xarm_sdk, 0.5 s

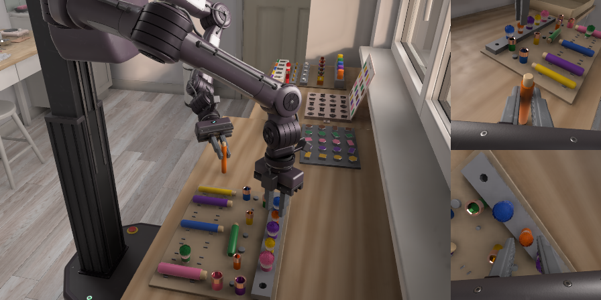R 567 -255 68, -1 0 -100, 86 -51 0, 30. L 384 -30 69, 51 -75 -42, -83 -56 0, 14. Base. Camera 626 -1067 692, -19 85 -50, 98 22 0
right.set_servo_cartesian([566.8, -255.3, 68.1, -179.8, 0.3, 59.1])
right.set_gripper_position(231)
left.set_servo_cartesian([384.3, -29.8, 69.4, 180.0, -64.9, -56.0])
left.set_gripper_position(106)
base.move(0.0, 0.0, 0.0)

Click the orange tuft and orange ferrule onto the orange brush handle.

right.set_servo_cartesian([567.2, -254.9, 35.1, -179.9, -0.2, 59.1])
left.set_gripper_position(1)
base.move(0.2, 0.0, 0.0)
